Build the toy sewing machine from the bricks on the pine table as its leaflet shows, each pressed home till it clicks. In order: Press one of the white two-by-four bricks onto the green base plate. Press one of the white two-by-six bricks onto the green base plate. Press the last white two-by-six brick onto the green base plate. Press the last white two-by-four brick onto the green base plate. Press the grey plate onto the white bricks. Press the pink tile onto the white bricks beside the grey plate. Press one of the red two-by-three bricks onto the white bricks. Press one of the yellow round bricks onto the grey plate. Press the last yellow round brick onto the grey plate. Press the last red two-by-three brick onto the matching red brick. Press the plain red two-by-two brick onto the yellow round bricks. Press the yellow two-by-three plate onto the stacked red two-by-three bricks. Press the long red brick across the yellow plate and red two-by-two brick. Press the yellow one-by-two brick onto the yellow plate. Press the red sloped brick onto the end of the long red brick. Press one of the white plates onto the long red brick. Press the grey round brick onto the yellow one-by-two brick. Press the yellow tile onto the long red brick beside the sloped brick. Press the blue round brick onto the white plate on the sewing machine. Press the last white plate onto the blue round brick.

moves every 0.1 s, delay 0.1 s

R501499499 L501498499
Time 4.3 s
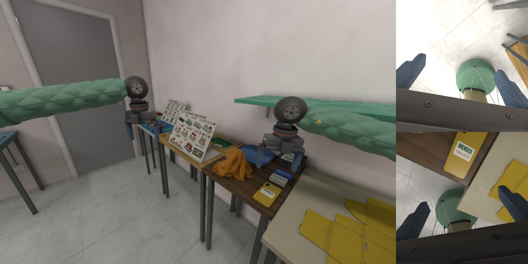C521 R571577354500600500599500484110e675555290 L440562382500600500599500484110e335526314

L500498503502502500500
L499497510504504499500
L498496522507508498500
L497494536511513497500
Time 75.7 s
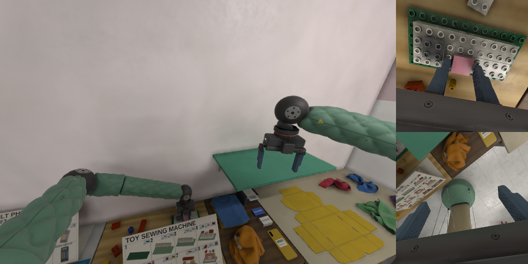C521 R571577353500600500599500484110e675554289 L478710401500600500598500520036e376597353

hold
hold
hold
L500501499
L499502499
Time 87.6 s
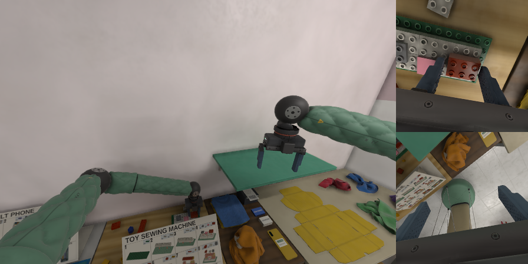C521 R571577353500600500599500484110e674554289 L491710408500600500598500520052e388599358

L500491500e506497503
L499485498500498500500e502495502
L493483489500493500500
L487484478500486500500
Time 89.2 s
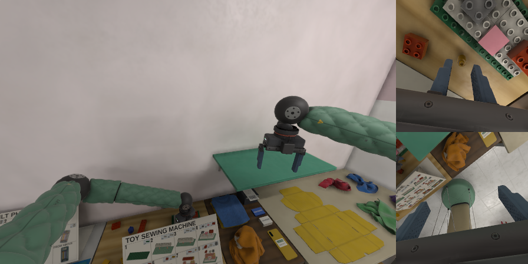C521 R571577353500600500599500484110e675554289 L480710387500600500576500565031e372600349

L499506499
L500511499
L500514499
L499512499e509507503
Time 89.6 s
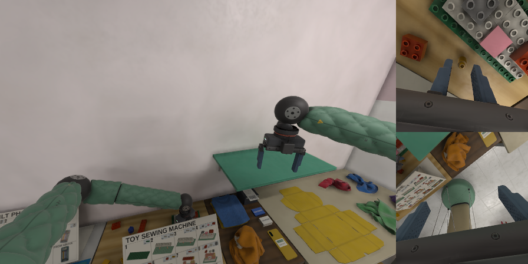C521 R571577353500600500599500484110e675554289 L480713387500600500576500565031e373602349

L499507499
L500503499
hold
hold
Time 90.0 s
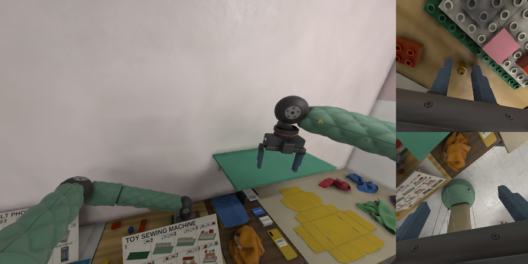C521 R571577353500600500599500484110e674554289 L480717387500600500576500565031e374603349

L499499499500500500469
hold
hold
hold
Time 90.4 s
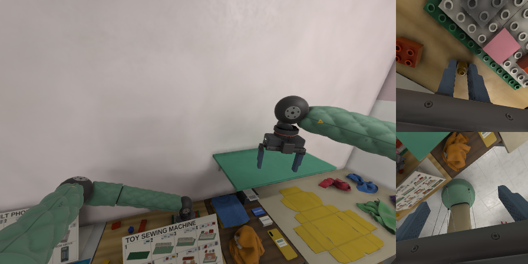C521 R571577353500600500599500484110e675554289 L480718387500600500576500565015e374604349

hold
hold
L499491499
L497483501
L488475510
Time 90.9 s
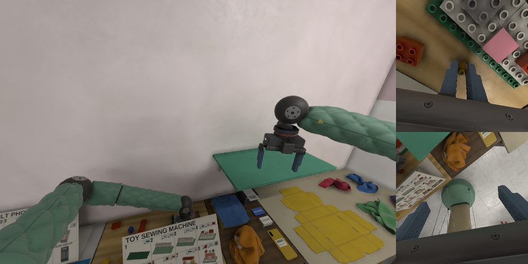C521 R571577353500600500599500484110e674554289 L479715387500600500576500565014e373603349

L478471520500499500500e488483498
L471475526500498500500e487484497
L469482527500498500500e489489496
L475491521e493495497
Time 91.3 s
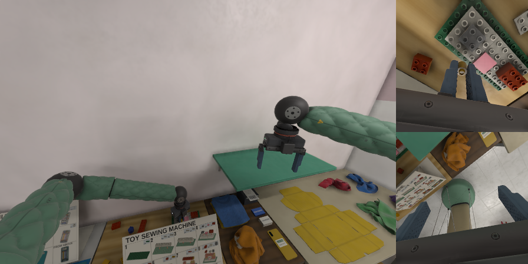C521 R571577353500600500599500484110e675554289 L470705396500600500575500566014e367596347

L485497513e500499500
L494500505
L499499501501500500500
hold
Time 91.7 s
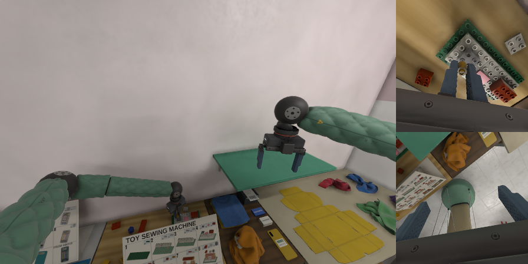C521 R571577353500600500599500484110e675554289 L464704401500600500575500567014e364594346

hold
hold
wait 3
L501498498
hold
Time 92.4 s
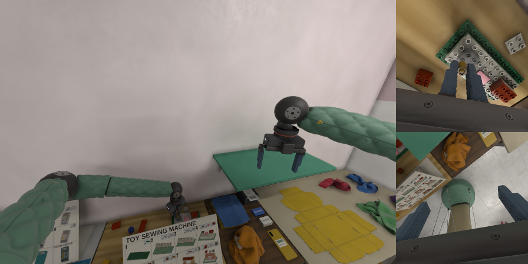C521 R571577353500600500599500484110e675554289 L464705401500600500575500567014e364594345

hold
hold
L500503500
L500506500
L500508499
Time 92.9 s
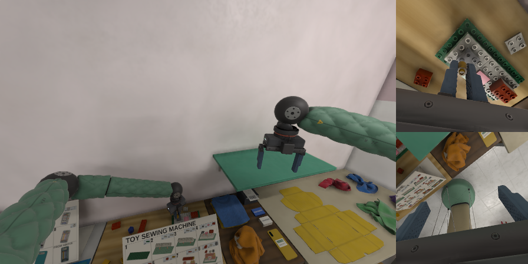C521 R571577353500600500599500484110e675554289 L465706401500600500575500567014e364595346

L499507499
L499506499
L500503499
L500503499
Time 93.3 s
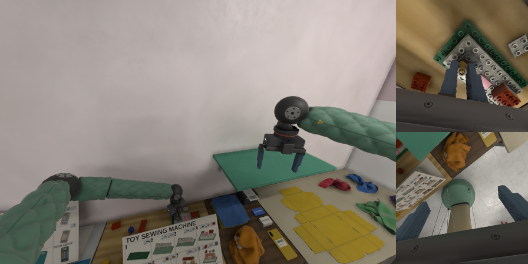C521 R571577353500600500599500484110e675554289 L465709401500600500575500567014e365597346

L500504499
L500504499
hold
hold
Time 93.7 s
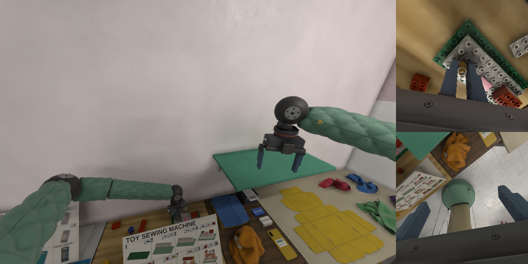C521 R571577353500600500599500484110e675555289 L465710401500600500575500567014e366597346

L500500499
L500499499500500500510
L499498499500500500506
hold
hold
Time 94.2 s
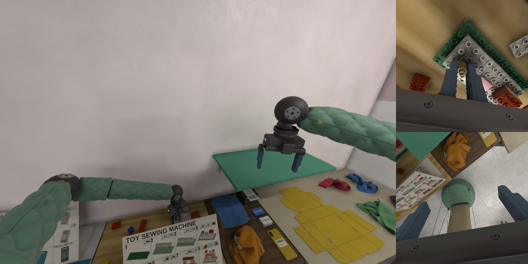C521 R571578353500600500599500484110e675555289 L465710401500600500575500567014e366597346

hold
hold
hold
L500499499
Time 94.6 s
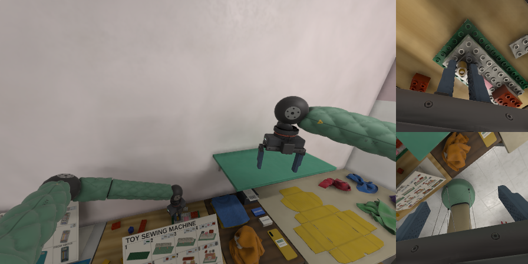C521 R571577353500600500599500484110e675554289 L465710401500600500575500567020e365597346

L500498499
L500490499
L499482499e501493503
L492480496500501500500e495490500
L482481492500502500511e487490494
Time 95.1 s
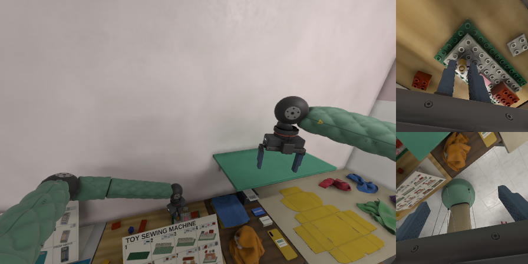C521 R571577353500600500599500484110e675554289 L464706401500600500575500567020e364595345

L465489486500504500500e476492484
L452497483500506500500e469493477
L444501480500507500500e466494472
L443501479500508500500e466492470
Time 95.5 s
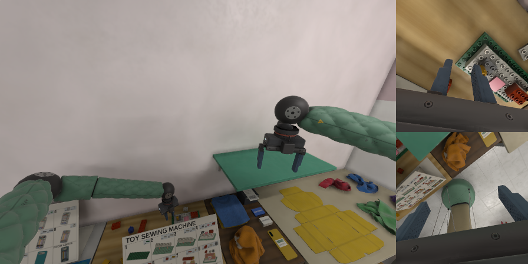C521 R571577353500600500599500484110e675554289 L451702396500600501578500562031e352590338

L441502478499508500500e467492468
L443502479499508500500e470491469
L443501479500508500500
L443500479500508500500
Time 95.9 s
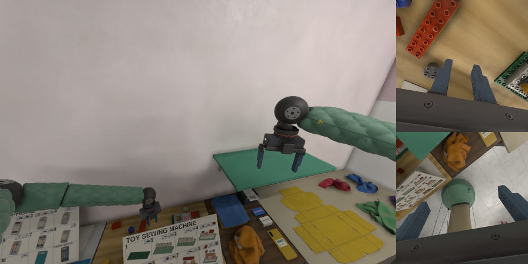C521 R571577353500600500599500484110e675554289 L426703387500600500585500552031e337585322

L445501478500508500500
L445501476500508501500
L450501468500509501500e478490464
L460501458500509500500e481490465
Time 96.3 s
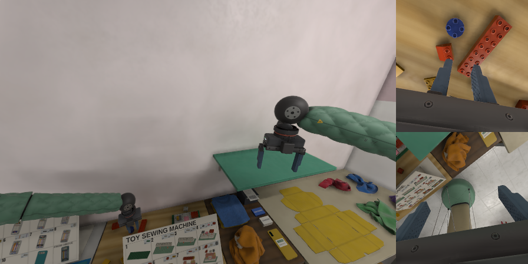C521 R571577353500600500599500484110e675554289 L402704378500600500591500541031e323581304

L477501448500509500500e483490467
L493502441500509500500
L508501441500509500500
L514501440500508501500
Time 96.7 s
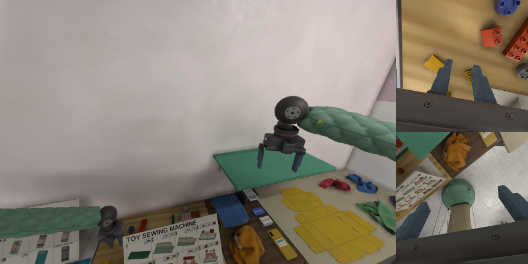C521 R572577353500600500599500484110e676555290 L391705357500600500596499528031e315576287

L514502448500507501500
L512505456499506500500
L508509473
L504512488500501500500
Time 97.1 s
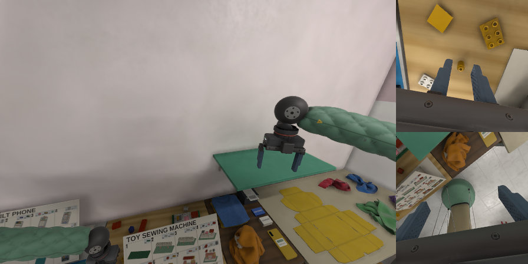C521 R572577354500600500599500484110e675555290 L396707335500600500598500517031e312575279

L502509496
hold
hold
hold
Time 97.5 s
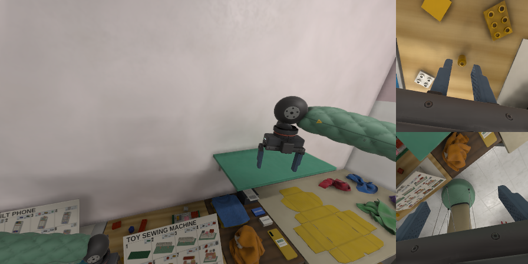C521 R572577354500600500599500484110e675555290 L397711332500600500599500516031e313577280

hold
hold
hold
L501498500
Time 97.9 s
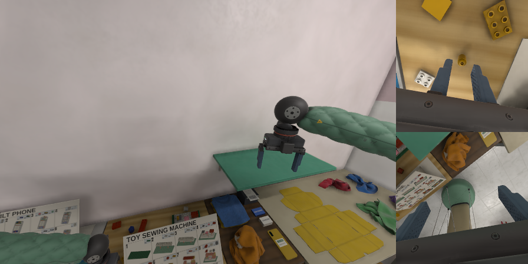C521 R572577354500600500599500484110e675555290 L397710332500600500599500517031e313577280

hold
hold
hold
L501502498
L501506498
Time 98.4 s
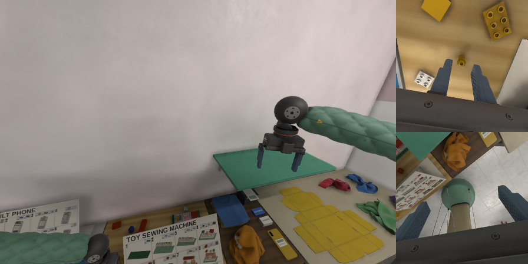C521 R572577354500600500599500484110e675555290 L397710332500600500599500517031e313577280

L500511499
L500513499
L501511498
L501507499
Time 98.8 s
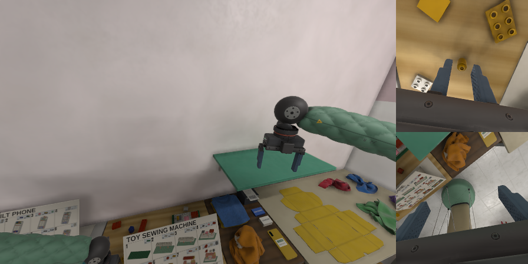C521 R572577354500600500599500484110e675555290 L397715332500600500599500516031e314579283

L501503499
hold
hold
L500499499500500500469
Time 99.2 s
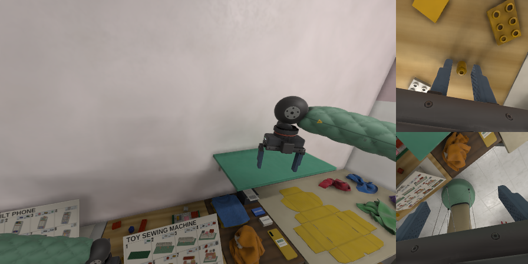C521 R572577354500600500599500484110e675555290 L397717332500600500599500517031e314580284

L500499499
hold
hold
hold
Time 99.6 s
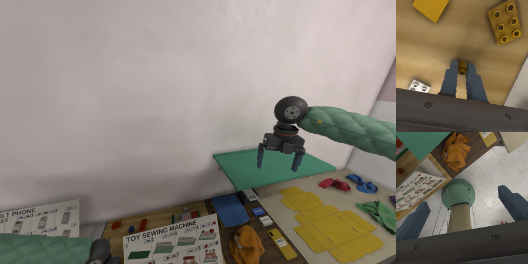C521 R572577354500600500599500484110e675555290 L397718332500600500599500517014e314580284

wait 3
L501490500
L501481504500501500500
L500476519500503500500e501492505
L498475537500504500500
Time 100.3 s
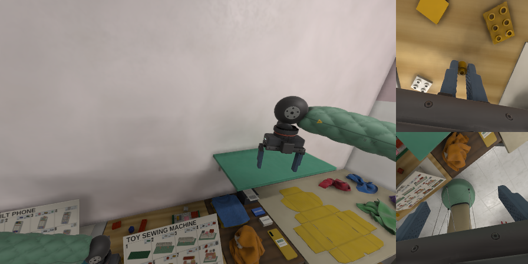C521 R572577354500600500599500484110e675555290 L397713333500600500599500515014e314579282

L499480551500506500500
L502488557500507500500
L512491558500508500500
L523492555501508500500e524508548
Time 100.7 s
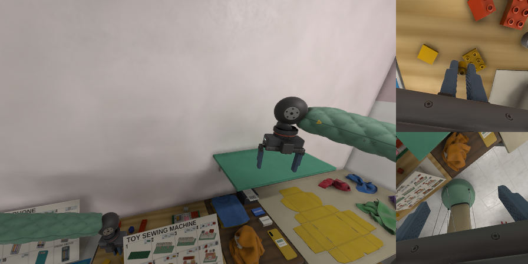C521 R572578354500600500599500484110e675555290 L397706356500600500600500506014e316578289

L535492548501508501500
L544492539501508501500
L552492532500508500500
L553493528500507500500
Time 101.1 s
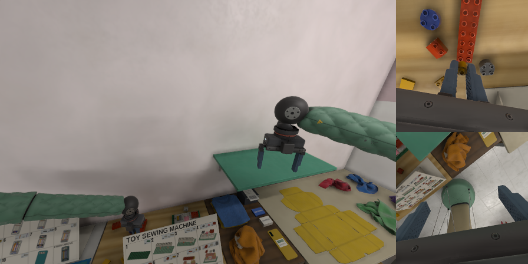C521 R572577353500600500599500484110e676555289 L413704376500600500600500494014e326581308

L554493528501507500500e538508548
L555493528501507500500
L554493528500507500500
L554494526500507500500
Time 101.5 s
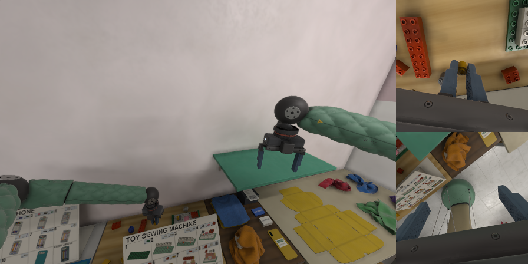C521 R571577353500600500599500484110e675554289 L437701389500600500599500483014e340584327

L554493526500507500500e546507540
L553494527501507500500e549506539
L545497523501506500500e544507532
L535501517500505500500e536510523
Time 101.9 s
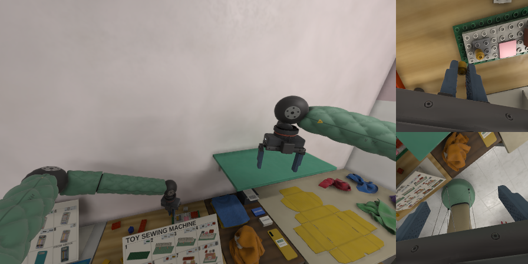C521 R571577353500600500599500484110e675554289 L459699401500600500596500473014e358587343

L523505511500503499500e528511516
L514507506501502499500e521510511
L505505502e514508507
hold
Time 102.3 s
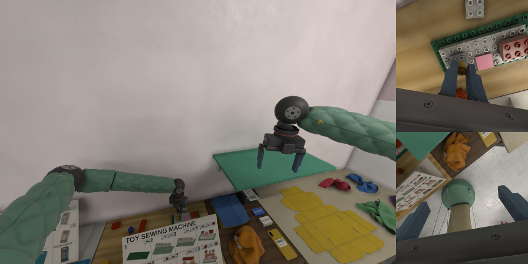C521 R571577353500600500599500484110e674554289 L468702405500600500595500468014e368590349

L499499499500500500500
hold
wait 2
L498499499
hold
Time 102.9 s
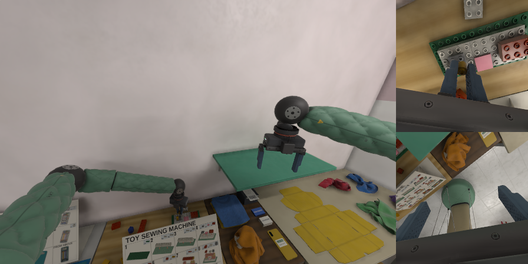C521 R571577353500600500599500484110e675554289 L468703405500600500595500468014e369590350

hold
hold
L500504499
L500509500
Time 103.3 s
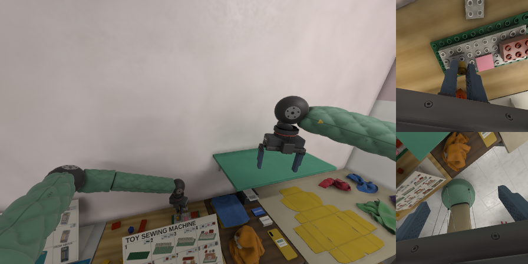C521 R571577353500600500599500484110e675554289 L468703405500600500595500468014e369590350

L499512499
L499511499
L500507499
L500503499
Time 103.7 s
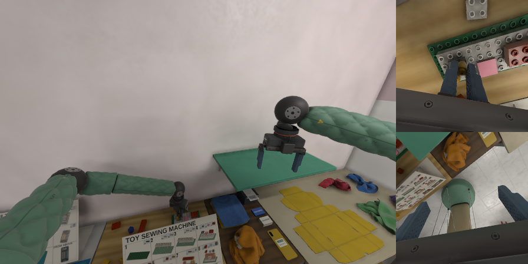C521 R571577353500600500599500484110e675554289 L468708405500600500595500468014e370593350

L500504499
L499505499
hold
L500502499
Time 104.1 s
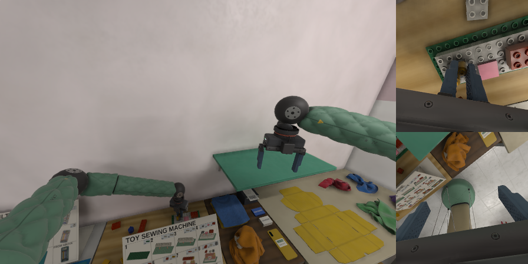C521 R571577353500600500599500484110e675554289 L468710406500600500595500468014e370594350

hold
hold
L500500499
L499499499500500500510
L499499499500500500507
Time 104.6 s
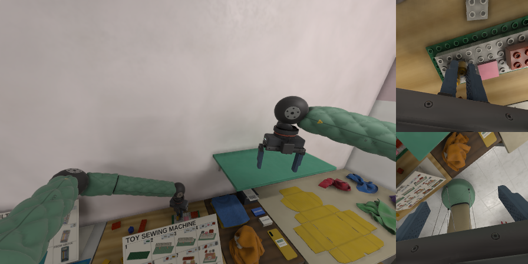C521 R571577353500600500599500484110e675554289 L468710406500600500595500469014e371594350

hold
L500498498
L500496498
L500490499
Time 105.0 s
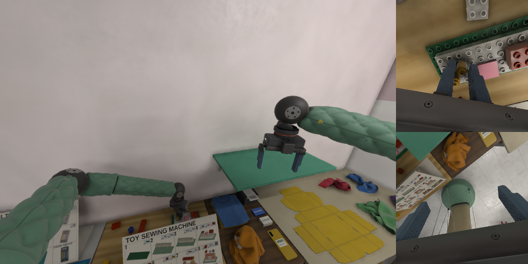C521 R571577353500600500599500484110e675554289 L468710405500600500595500468021e370594350

L499484499e502493503
L493480499501498500500
L484480498501497500540
L467488495501494499540
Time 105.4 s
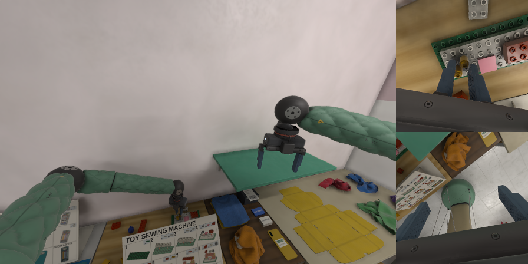C521 R571577353500600500599500484110e674554289 L466703405500600501595500470021e368591349

L453497493502491499540e471497480
L445502493503489499522e468497476
L443502493504488499500e467498473
L441502493504488500500e468497472
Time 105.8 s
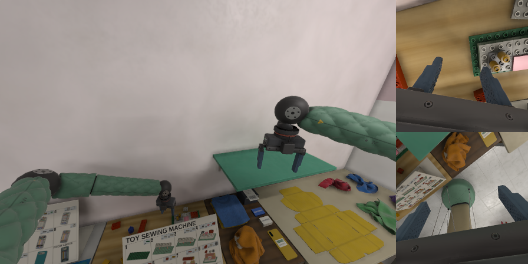C521 R571577353500600500599500484110e675554289 L446702403501600505599500484062e354587340

L441502493503488500500e469495471
L444501493503489500500e473497472
L442501492504488500500e474496471
L442501493504488501500e476494472
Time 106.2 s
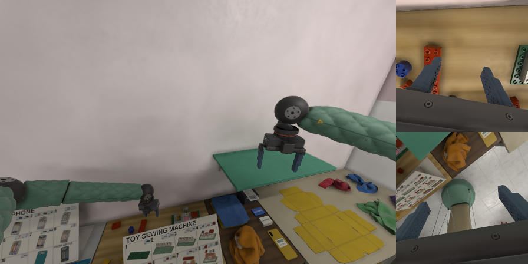C521 R571577353500600500599500484110e675554289 L420704400500600510600500502064e339585325

L444501493503489501500
L442501493503488501500
L441501492504488501500
L442501492504489501500
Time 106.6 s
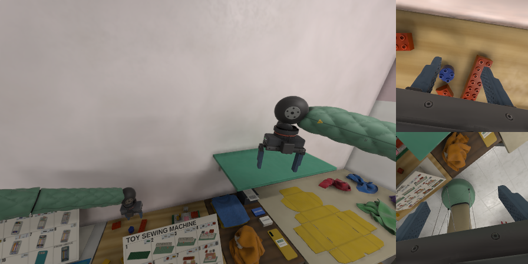C521 R571577353500600500599500484110e675554289 L395705397497599515598500520064e327582310

L444501493503489501500e487493479
L450503493503489501500
L460504495503492501500
L475509496502495501500
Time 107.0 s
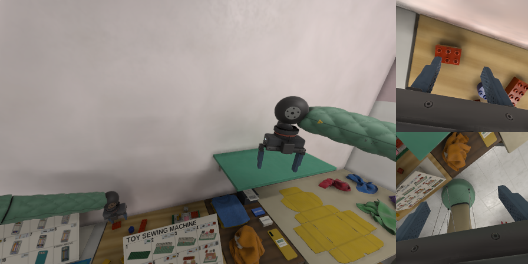C521 R572577353500600500599500484110e676555289 L372707395493598519594500535064e320579298

L490511498
L499507499
hold
hold
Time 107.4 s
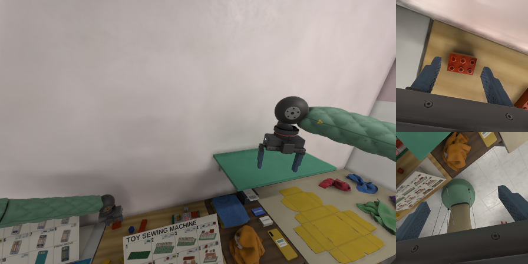C521 R572577354500600500599500484110e676555289 L368711394492598520593500537064e320580296

hold
hold
hold
L502498499
hold
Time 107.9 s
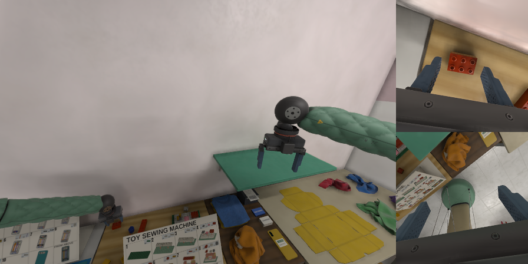C521 R572577353500600500599500484110e676555289 L367711394492598520593500537064e320580296

hold
hold
L501501499500499500500
L501505499
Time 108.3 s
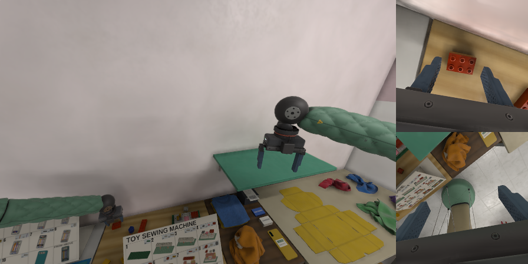C521 R572577353500600500599500484110e676555289 L368711394492598519593500538064e320580296

L501509499500499500500
L501512499
L501511499
L500507498
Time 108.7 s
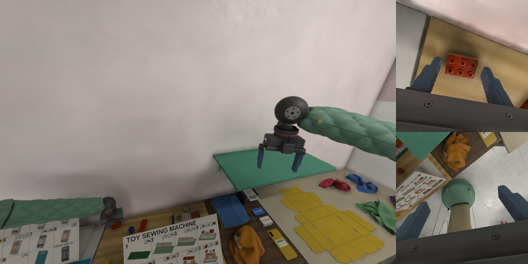C521 R572577353500600500599500484110e676555289 L368716394492598519592500539064e321582298

L500502498
L501499499
hold
L500498499500500500470
